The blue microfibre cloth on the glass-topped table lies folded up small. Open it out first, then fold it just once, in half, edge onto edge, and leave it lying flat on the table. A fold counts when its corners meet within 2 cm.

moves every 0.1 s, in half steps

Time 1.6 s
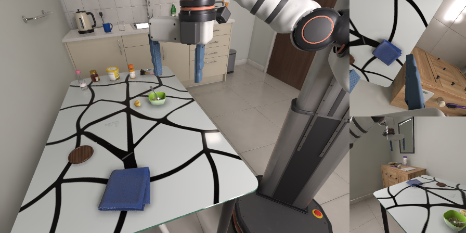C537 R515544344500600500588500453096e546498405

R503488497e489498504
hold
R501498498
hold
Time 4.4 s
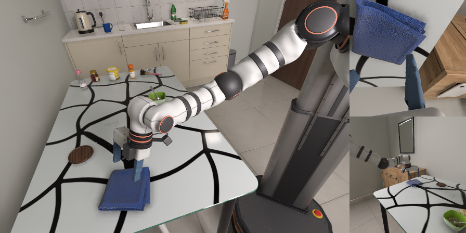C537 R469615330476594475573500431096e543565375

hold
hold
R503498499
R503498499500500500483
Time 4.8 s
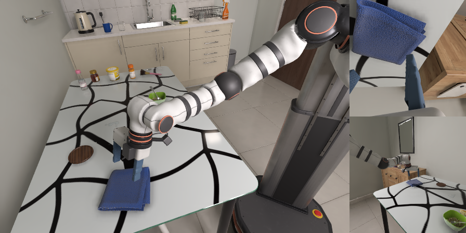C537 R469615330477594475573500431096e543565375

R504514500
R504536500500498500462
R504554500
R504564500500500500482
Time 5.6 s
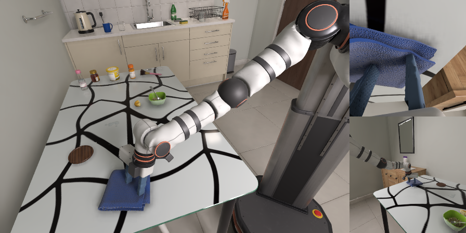C537 R469635329477594475573499432055e545566364

R517522506502498501500
R542512515505496498500
R562512524505494494500
R573512527506492492500
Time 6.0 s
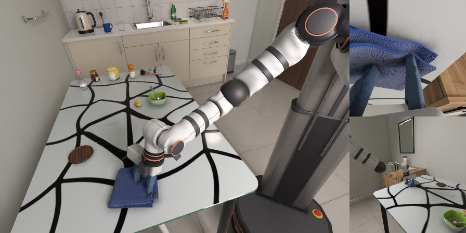C537 R477636333478595477576502435055e548572374

R582512527507490490500
R585512526508490488500
R582512527508490488500
R581512529508490488500
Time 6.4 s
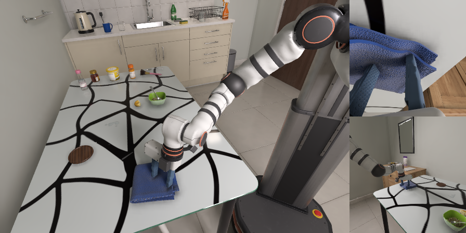C537 R494636338484597481580502441055e553574392

R584512528508490488500
R584512528508490488500
R582512527509490489500
R581512529509490489500
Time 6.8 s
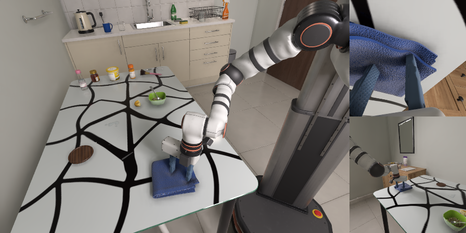C537 R510636343489598486585502447055e555569404

R581512529509490491500
R581512529509492491500
R581512529509492489500
R583512529509490489500
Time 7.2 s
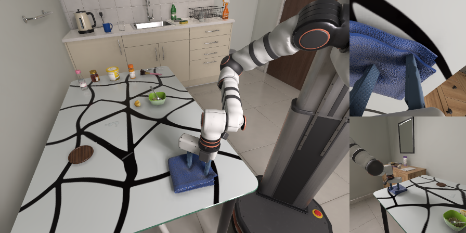C537 R527636349493599492588502453055e556565413

R583512529509490489500
R581512529509490491500
R578512527509492491500
R572512526509492491500
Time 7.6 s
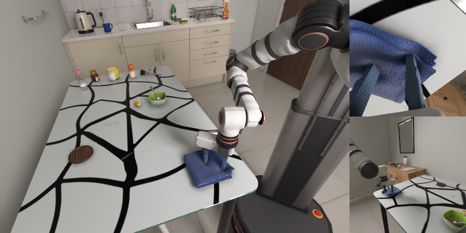C537 R543636354497600497591502459055e563566418

R555512519508494493500
R528512511
R512512503
hold
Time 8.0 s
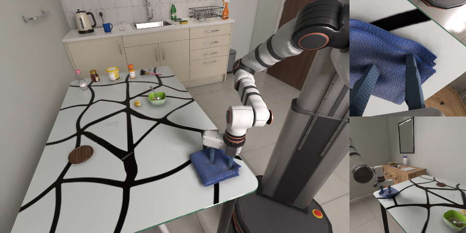C537 R547636356498600500592502461055e570570419

R505512503
R505508503
R505498503e500484500
R505480503e501470498
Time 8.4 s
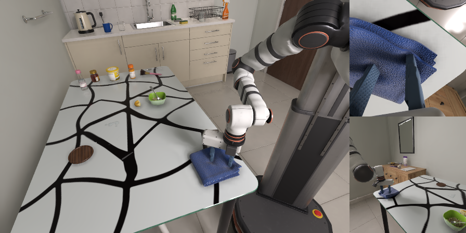C537 R547635356499600500592501461055e570569419

R504462500e490452502
R504454500e479442503
R503458499e486448502
R503462499e496458500
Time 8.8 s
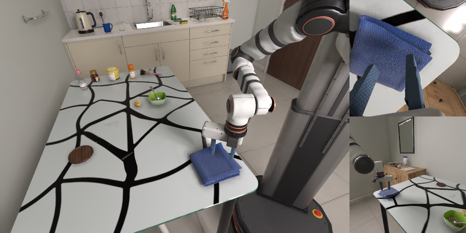C537 R548626356500600500592500461055e568558420

R503464497e500462500
R502464496e498462499
R501464498e498462499
R501464498e500462500
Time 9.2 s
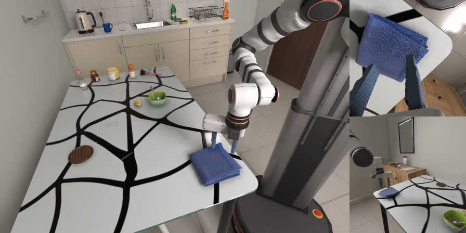C537 R548617356500600500592500461055e568550420

R501466498e503464499
R501474498e516476494
R503488499e520492494
Re511498496
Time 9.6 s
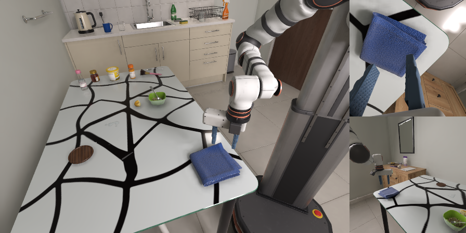C537 R548613356500600500592500461055e571545419

hold
hold
R504510520500472500493
R507524543500444500485
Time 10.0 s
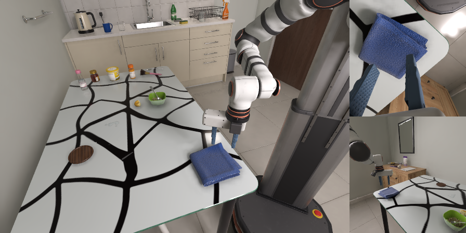C537 R548614358500600500595500469055e570543420

R509534557500428500500
R507538561500424500484
R506544549500438500500
R506544531500458500500
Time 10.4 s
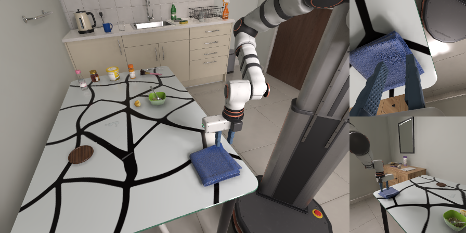C537 R550624371501600500597499524037e569535426

R505528513500478500500
R504510502
hold
hold
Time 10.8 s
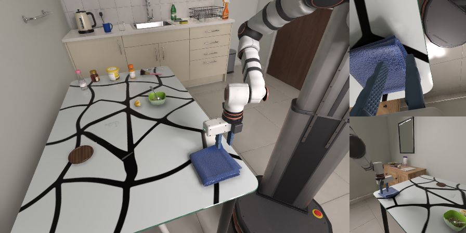C537 R550626372501600500595499530037e574538426

hold
hold
R502498496
hold
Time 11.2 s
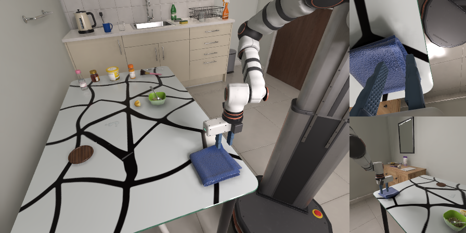C537 R550626372501600500595499530037e574538426

hold
hold
R499510497
R498522499
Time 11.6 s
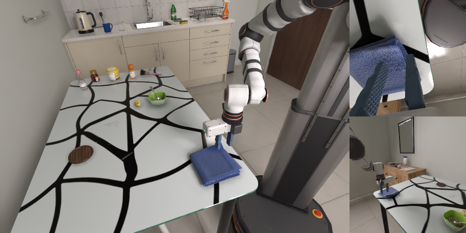C537 R550627372501600500595499530037e575540426

R498526499
R498526499
R498526499
R498524499499500502491
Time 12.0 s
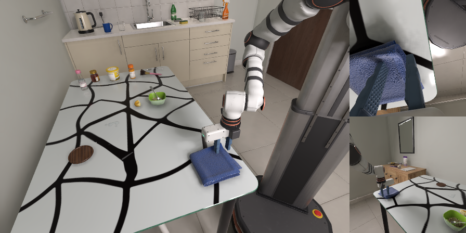C537 R549634372501600500595499530037e580545423

R493514497
R484504492500500500482
R480500491
R480500491502500501490
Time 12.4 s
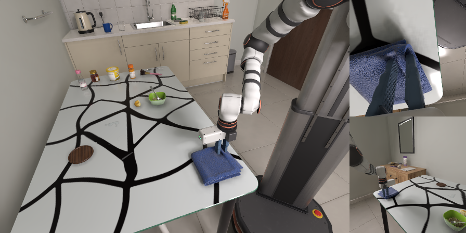C537 R546635372501600500595499530019e579547421

R480500491
R482500492500500500490
R484500492
R489500495
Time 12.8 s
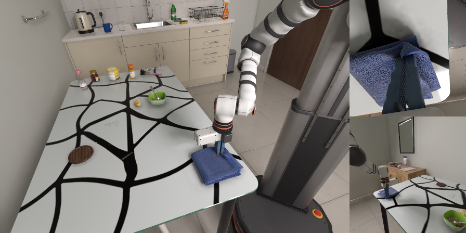C537 R542635370501600500595499530004e576548419

R495500497
hold
hold
R482484492
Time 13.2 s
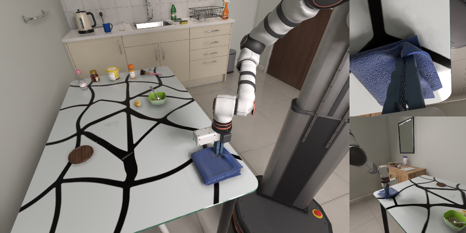C537 R541634370501600500595499530004e575548419

R460466486
R440462481
R428466476
R416478472
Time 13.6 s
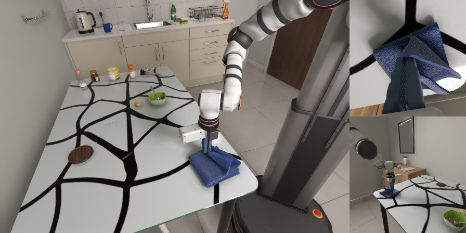C537 R526627366501600500595499530004e562541417

R408488471
R403496471
R403500471
R408506471499500506500
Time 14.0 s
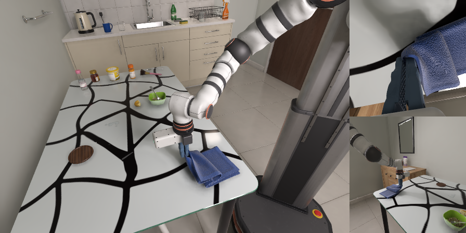C537 R505626360501600500595499530004e556547402

R412510471498500508500
R420516472498500514500
R428522476497500521500
R437524480496500522500
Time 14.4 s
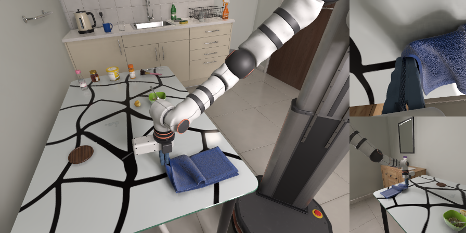C537 R487630355492600497595509529004e552551381

R448522483494498522511
R476516491498498514500
R499506497501500507521
R510502502
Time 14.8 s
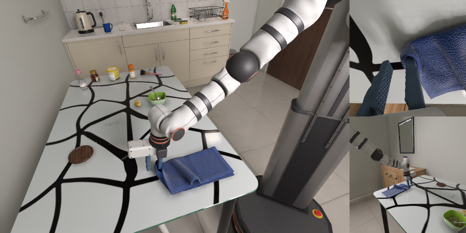C537 R482633353484599496594517529030e551549372

R514500504
R510500502
hold
hold
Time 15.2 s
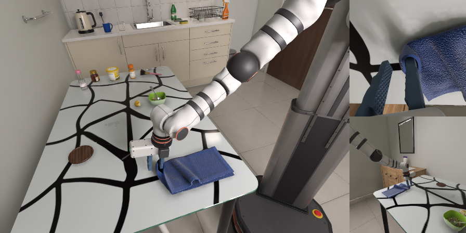C537 R484633354483599496594517529030e552551375

hold
hold
R504496502
hold
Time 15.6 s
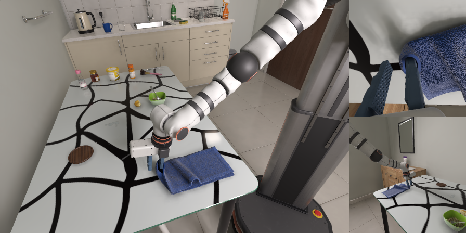C537 R484633354483599496594517529030e552551375

hold
hold
R504472500498502499500
R511446496498510499503
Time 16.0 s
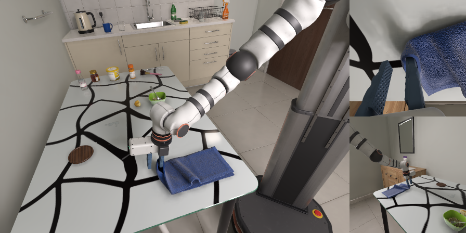C537 R484629354483599496595517527030e553551378

R539446483496538494503
R566462466492570488504
R576478458491586485500
R580490455493590486500
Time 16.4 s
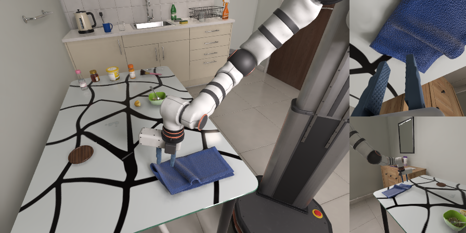C537 R497622346489599497596510475034e556552388

R581494453496590485500
R580496455498590486504
R580498455498590486500
R578504454499588488500
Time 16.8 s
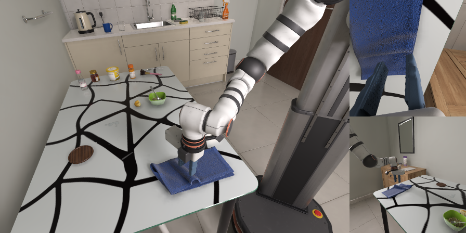C537 R514622337497600499560501420038e563558385

R566520462502572492500
R550530472501554494500
R527522484500530496500
R510508493
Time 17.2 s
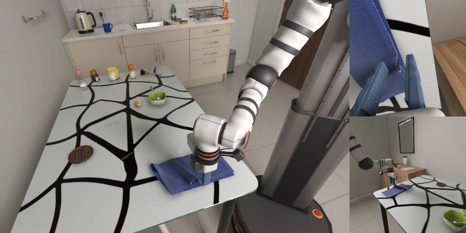C537 R522626332500600500530500405038e570562379

hold
R502498501500500500500
R503498499
R504502502
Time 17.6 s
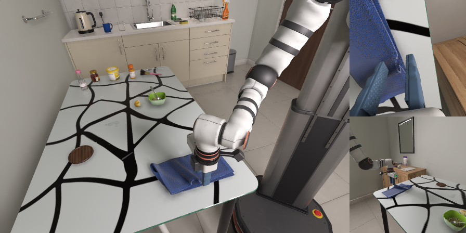C537 R522626332500600500530500404038e570562379

R506514511
R509528519
R506534516
R504534511
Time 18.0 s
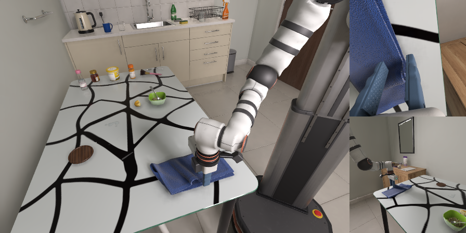C537 R523633335501600500530500405038e571562380

R503532503
R502528501500498500491
R498516508
R497504516499500502481
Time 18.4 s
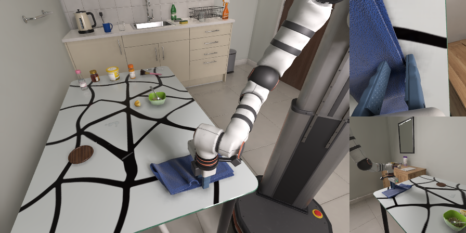C537 R523637336501600500531500405033e571563379

R495502520
R494502522500500500491
R494502522
R495502520500500500489
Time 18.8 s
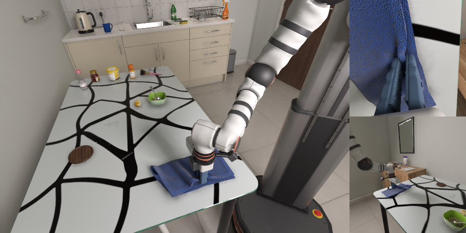C537 R521637341500600500531500405008e570562383

R497502516
R496502514
R498502508
hold
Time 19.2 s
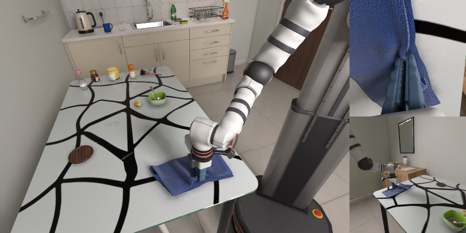C537 R521637343500600500531500405004e570561385

hold
hold
R495488520496502498500
R489474539493502497500
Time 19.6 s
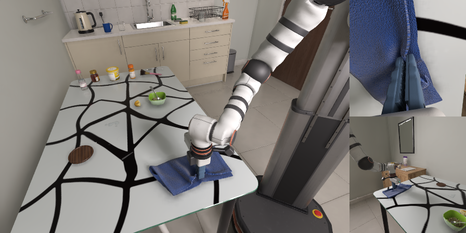C537 R520635346501600498530498405004e569560388

R483468556489500495500
R480470568486498496500
R478478578486498496500
R475490583485500493500
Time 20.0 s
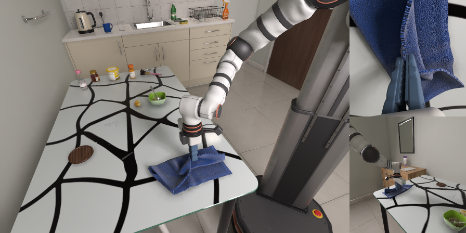C537 R515631362504599488530488406004e559547407

R474496585485500493500
R472496586486500496500
R472498584488500497500
R473500582490500498500
